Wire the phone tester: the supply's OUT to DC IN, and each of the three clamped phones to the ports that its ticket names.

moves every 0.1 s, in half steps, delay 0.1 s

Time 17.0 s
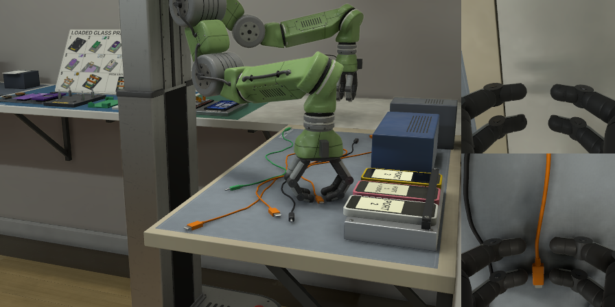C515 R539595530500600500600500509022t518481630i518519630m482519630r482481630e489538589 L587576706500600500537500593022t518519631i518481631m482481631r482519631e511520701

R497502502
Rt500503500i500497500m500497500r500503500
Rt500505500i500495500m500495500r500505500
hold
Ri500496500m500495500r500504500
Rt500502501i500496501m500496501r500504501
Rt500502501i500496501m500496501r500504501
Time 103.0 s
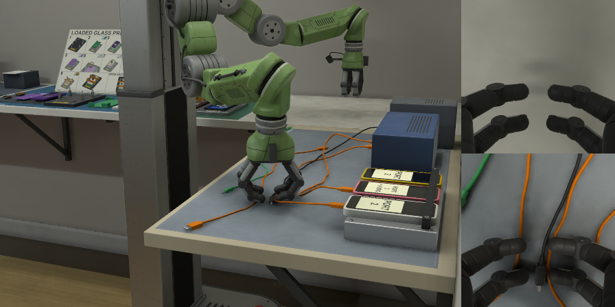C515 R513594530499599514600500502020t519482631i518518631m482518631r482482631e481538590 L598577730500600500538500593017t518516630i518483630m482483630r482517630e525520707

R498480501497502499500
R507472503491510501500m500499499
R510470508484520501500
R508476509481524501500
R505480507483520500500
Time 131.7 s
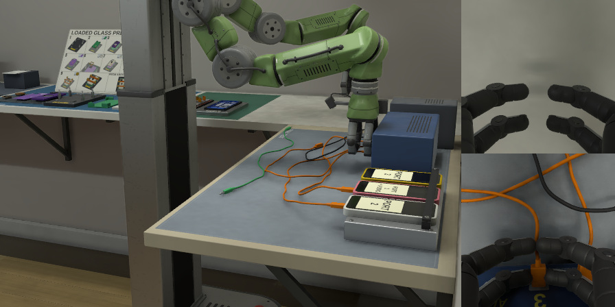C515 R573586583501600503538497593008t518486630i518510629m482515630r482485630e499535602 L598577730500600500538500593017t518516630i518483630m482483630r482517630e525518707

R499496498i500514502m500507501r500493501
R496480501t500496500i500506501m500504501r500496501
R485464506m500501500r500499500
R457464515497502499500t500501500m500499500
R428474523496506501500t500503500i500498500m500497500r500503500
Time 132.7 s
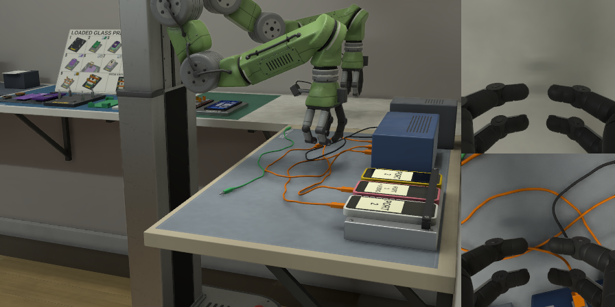C515 R544580578501600501574499567018t518483630i518517630m482517630r482483630e477539608 L598577730500600500538500593017t518516630i518483630m482483630r482517630e525518707

R414514442499574503500r500499500
R413514443499574503500
R413512443498574501500
R416512444498574501500
R414512442498574501500
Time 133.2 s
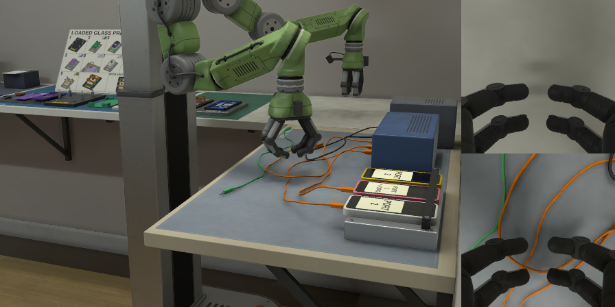C515 R523583564501600500600499508018t518483631i518517631m482517630r482483630e468540613 L598577730500600500538500593017t518516630i518483630m482483630r482517630e525518707

R414512442499574503500
R414512442499572503500
R416512444498572501500
R421510448498568501500
R435508458498556501500
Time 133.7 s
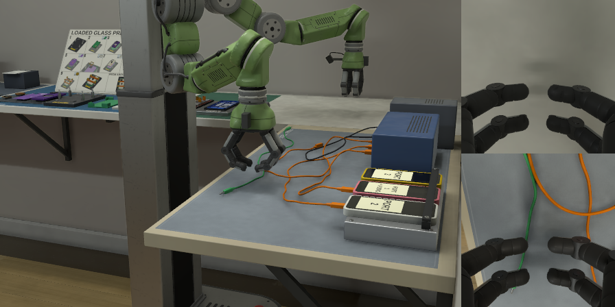C515 R502586550501600500585500448018t518483631i518517631m482517630r482483630e468540617 L598577730500600500538500593017t518516630i518483630m482483630r482517630e525518707

R452506470499540503500
R474504484499522503500
hold
hold
hold
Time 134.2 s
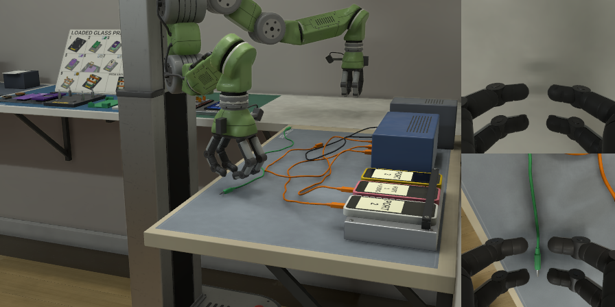C515 R498587547500600500577500437018t518483631i518517631m482517630r482483630e469540616 L598577730500600500538500593017t518516630i518483630m482483630r482517630e525518707

hold
hold
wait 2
R494520499501502497500
R492538496
R492542496
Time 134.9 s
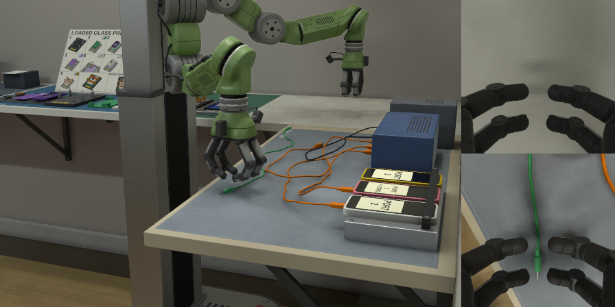C515 R497591546501600501577500436018t518483631i518517631m482517630r482483630e469541616 L598577730500600500538500593017t518516630i518483630m482483630r482517630e525518707

R496534498500502500500
R498518501
R498506501
Rt500499500
hold
Rt500502500i500497500m500498500r500502500
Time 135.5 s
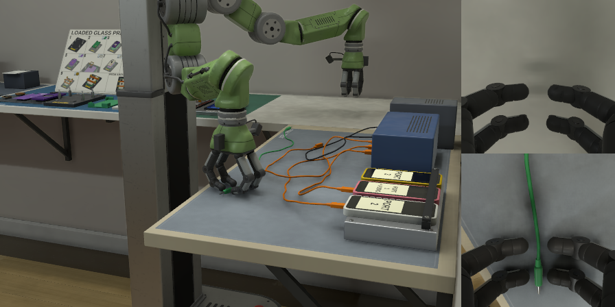C515 R497595546501600501576500435018t518483630i518517630m482517630r482483630e468541617 L598577730500600500538500593017t518516630i518483630m482483630r482517630e525518707

R498502501t500505500i500495500m500496500r500504500
hold
Rt500504500i500495500m500496500r500504500
Rt500503501i500495501m500496501r500504501
Rm500496501r500504501
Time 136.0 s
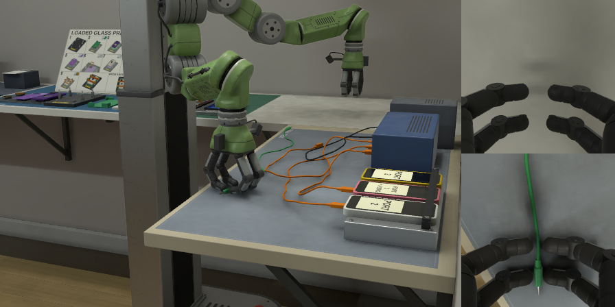C515 R497595546501600500576500435005t518489630i518510630m482511630r482488630e468541617 L598577730500600500538500593017t518516630i518483630m482483630r482517630e525518707

Rt500503501i500495501m500496501r500504501
Rt500504500i500495500m500501500r500499500
Rt500504500i500495500
Rt500504500i500494500
Rt500505500i500497500
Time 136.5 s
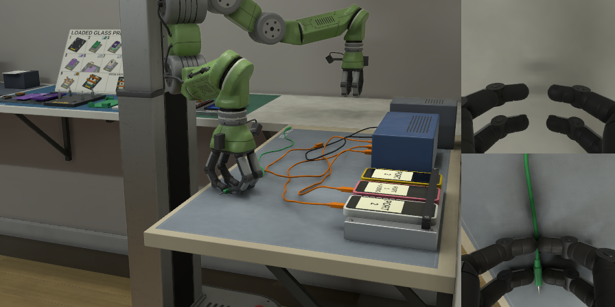C515 R497595546501600500576500435000t518492632i518507632m482512631r482487631e468541617 L598577730500600500538500593017t518516630i518483630m482483630r482517630e525518707

Rt500505496i500491494m500491495r500509495
Rt500511491i500483487m500482489r500518489
Rt500515487i500476480m500477484r500523484
R498500501i500476482m500479486r500522486
R498484501t500515489
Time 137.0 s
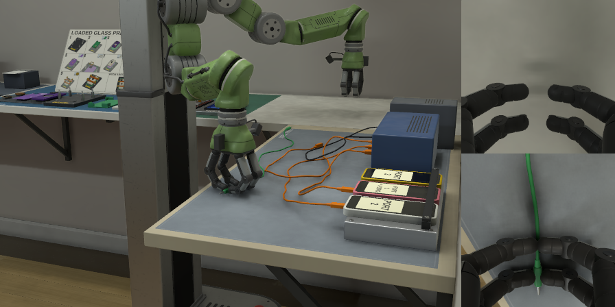C515 R497595546501600501576500435000t519493630i518507631m482510629r482489630e468541617 L598577730500600500538500593017t518516630i518483630m482483630r482517630e525518707

R500462500500496500500
R508442494501484502500r500522485e509504477
R519438489505468507500m500478485
R535458483505448511500
R546480478506434513500
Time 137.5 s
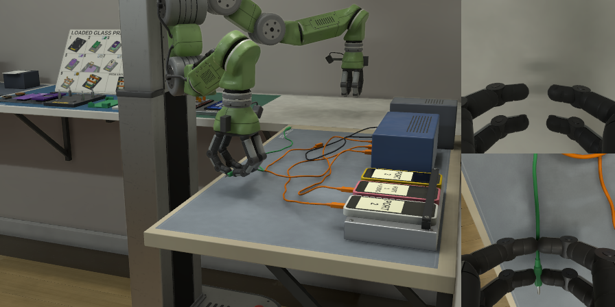C515 R501583544496600502588504454000t519493631i518507631m482510630r482490630e471541610 L598577730500600500538500593017t518516630i518483630m482483630r482517630e525519707

R549496476505426514500
R549496476503426515500
R549496479501426516500
R548496482499426516500
R548496482496426512500
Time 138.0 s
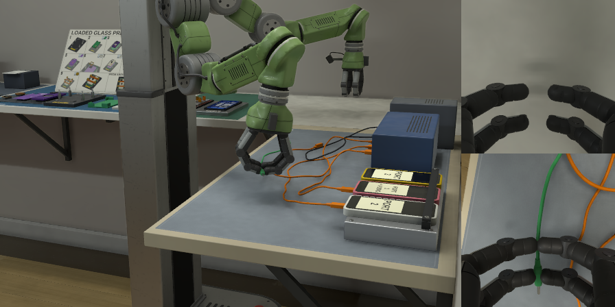C515 R513582538482598497597519517000t519493631i518507631m482510630r482490630e479538600 L598577730500600500538500593017t518516630i518483630m482483630r482517630e525519707

R547496480495426513500
R547496480492426513500
R545496481491426511500
R547496480490426510500
R549500479487428509500
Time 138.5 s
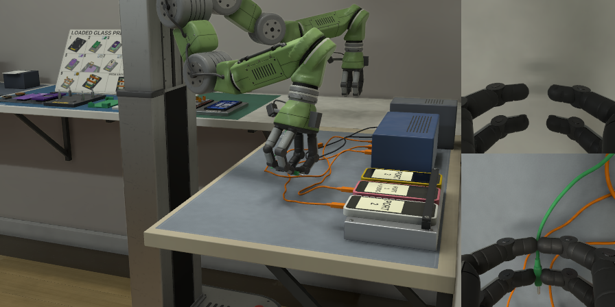C515 R526582532479595477563532571000t519493631i518507631m482510630r482490630e484538598 L598577730500600500538500593017t518516630i518483630m482483630r482517630e525519707

R559510477487440506500
R568518473489454502500
R564520473494474499500
R549516479
R526508489
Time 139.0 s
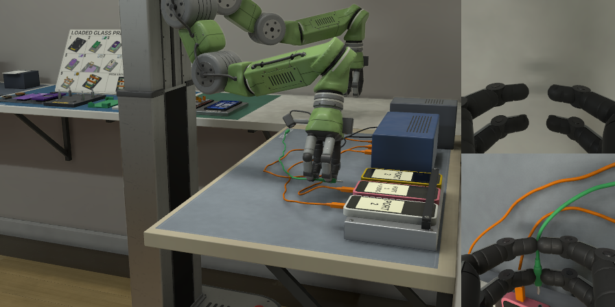C515 R542586526486592464534539586000t519493631i518507631m482510630r482490630e490537595 L598577730500600500538500593017t518516630i518483630m482483630r482517630e525519707

hold
hold
hold
hold
hold
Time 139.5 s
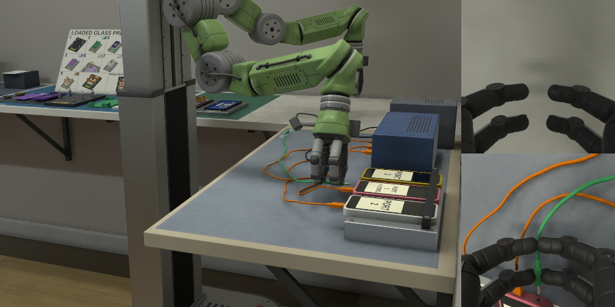C515 R543586525486592464535539586000t519493631i518507631m482510630r482490630e491537595 L598577730500600500538500593017t518516630i518483630m482483630r482517630e525519707

R505498497501500502500
R510496493
R510498493
R508502497
R508502497
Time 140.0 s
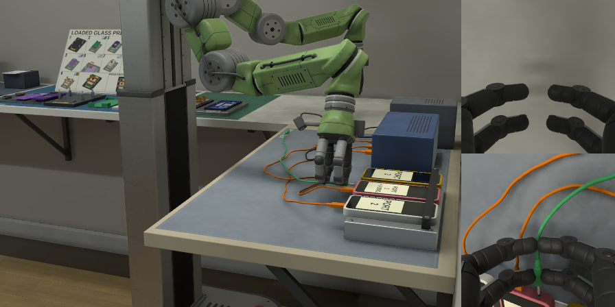C515 R545586524485592465534538586000t519493631i518507631m482510630r482490630e493536593 L598577730500600500538500593017t518516630i518483630m482483630r482517630e525519707

R508502497
hold
hold
R500500500
hold
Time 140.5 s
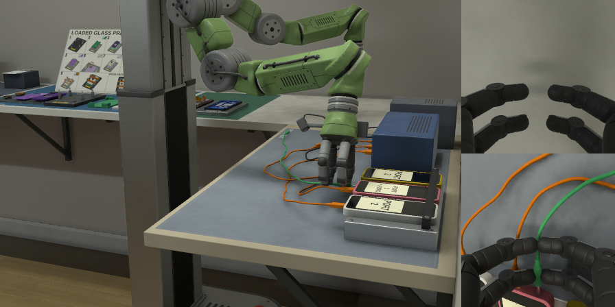C515 R546586524486592464534538586000t519493631i518507631m482509630r482489630e494536593 L598577730500600500538500593017t518516630i518483630m482483630r482517630e525519707

hold
R508498497
R514496493
R520496491
R525496490
R528496488
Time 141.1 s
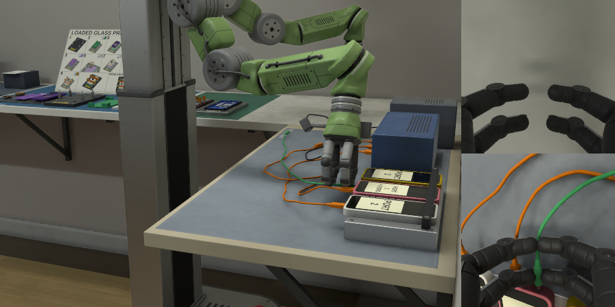C515 R548586523485592465535538586000t519493631i518507631m482509630r482489630e497534591 L598577730500600500538500593017t518516630i518483630m482483630r482517630e525519707

R530494487
R524496489
R522496490
R514496493
R507498495
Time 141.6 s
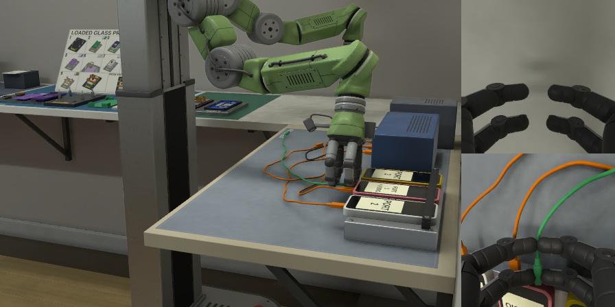C515 R549586522486592465535538586000t519493631i518507631m482509630r482489630e498534590 L597576730500600500538500593017t518516630i518483630m482483630r482517630e525519707

R501498497
R497498499
R498498501
R498498501
hold
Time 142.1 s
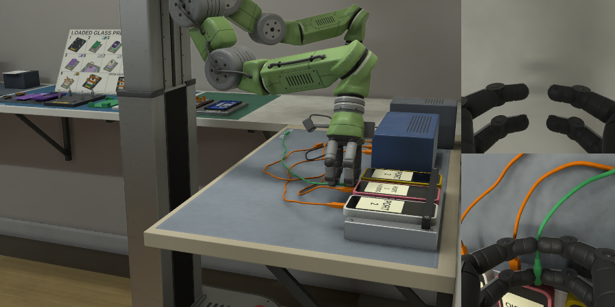C515 R549586522486592464534538586000t519493631i518507631m482509630r482489630e497535591 L598577730500600500538500593017t518516630i518483630m482483630r482517630e525519707

hold
R500498500t500513490i500479484m500480486r500520486
R502498499t500505495i500490492m500490493r500511493
Rt500495499i500504498m500502499r500499499
Rt500491500i500509500m500507501r500495501
Rt500490501i500511500m500507501r500493501
R500496500t500494501i500509501m500507501r500494501
